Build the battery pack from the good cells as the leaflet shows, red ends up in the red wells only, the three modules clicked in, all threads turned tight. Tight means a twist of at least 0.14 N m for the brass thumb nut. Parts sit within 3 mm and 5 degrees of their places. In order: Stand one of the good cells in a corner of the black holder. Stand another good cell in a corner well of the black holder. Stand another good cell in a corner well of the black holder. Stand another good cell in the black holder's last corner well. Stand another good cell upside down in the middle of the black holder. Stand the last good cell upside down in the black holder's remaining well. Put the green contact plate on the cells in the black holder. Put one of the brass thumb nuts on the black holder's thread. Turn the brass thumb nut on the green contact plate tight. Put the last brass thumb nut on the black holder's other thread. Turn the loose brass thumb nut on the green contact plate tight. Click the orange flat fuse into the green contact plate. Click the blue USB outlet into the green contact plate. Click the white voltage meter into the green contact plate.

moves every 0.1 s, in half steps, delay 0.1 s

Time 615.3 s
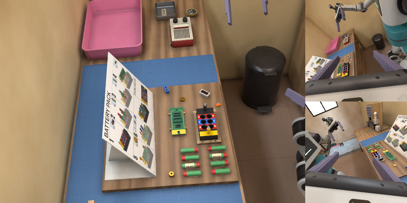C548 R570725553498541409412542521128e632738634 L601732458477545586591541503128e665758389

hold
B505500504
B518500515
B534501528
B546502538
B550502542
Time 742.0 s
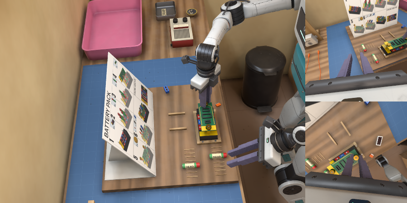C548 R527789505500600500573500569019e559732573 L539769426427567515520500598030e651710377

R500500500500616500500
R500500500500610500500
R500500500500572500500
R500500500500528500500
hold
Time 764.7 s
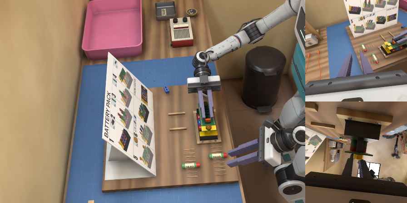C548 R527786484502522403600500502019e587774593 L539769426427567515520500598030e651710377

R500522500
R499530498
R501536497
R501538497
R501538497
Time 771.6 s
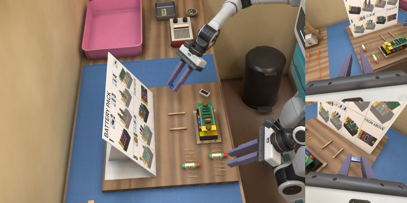C548 R496790531444572460441500581033e578744619 L539769426427567515520500598030e651711377

R589458396499418498500
R592472394499416498500
R585492405498422501500
R569510425498436501500
R550518451499456498500
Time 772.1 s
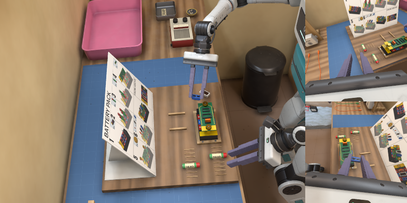C548 R520781504487572432402500519033e571740611 L539769426427567515520500598030e651711377

R526518474500478500500
R511514491500492500500
R502508499500498500500
hold
hold
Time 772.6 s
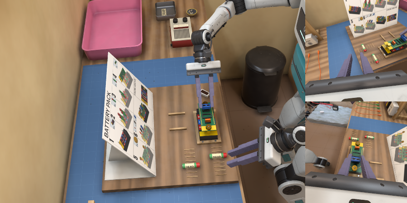C548 R527785497502572430400500497033e569742605 L539769426427567515520500598030e651711377

R500502500
R500504500
R500508500499500498500
R497510499
R499510498
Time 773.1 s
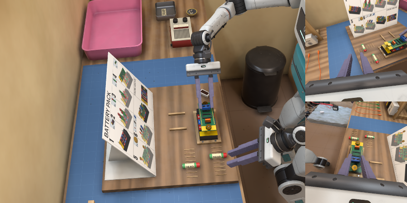C548 R527786497503572430400501497033e569743605 L539769426427567515520500598030e651711377

R500508500
hold
R500502500
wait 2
R500506500
R502512499
R501520497
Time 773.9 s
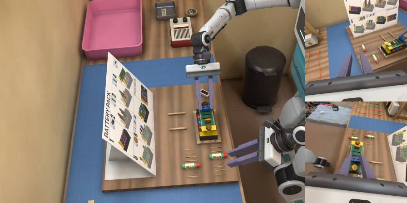C548 R527787496503571430400501497033e569744604 L539769426427567515520500598030e651711377

R501530497
R501534497
R500538496
hold
hold
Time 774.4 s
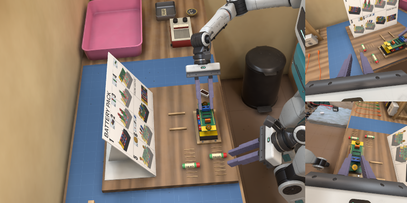C548 R527787496502570429400500497033e569744604 L539768427427567515520500598030e651711377

hold
R500532496
R501526497
R501516497
R499506498
R500500500
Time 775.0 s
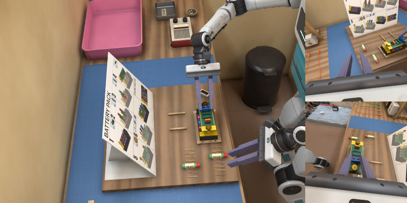C548 R527787496503571430400501497033e569744604 L539769426427567515520500598030e651711377

R500496500
R500494500
hold
hold
R500500500500500500500
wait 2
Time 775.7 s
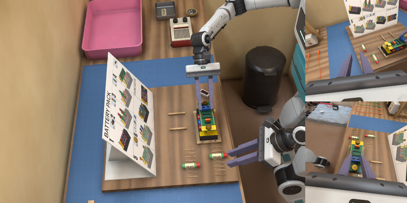C548 R527787497503572431400501497033e569744604 L539769426427567515520500598030e651711377

hold
R500500500500500500517
hold
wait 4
R501500502
R501494502
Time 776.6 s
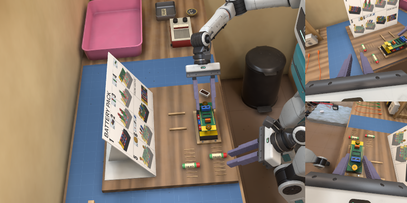C548 R527787496503572431400501497050e569744604 L539769426427567515520500598030e651711377

R500484504497504499500
R501482521498514501500
R501490544500524500500
R502506572500538500500
R503526597500552500500
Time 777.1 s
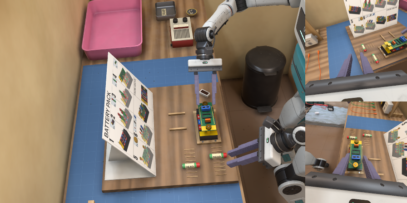C548 R527784501495571430400500507050e572742611 L539769426427567515520500598030e651711377

R505540607500558500500
R507552606502556499500
R505554588502548499500
R501550567500536500500
R499536540500522500500
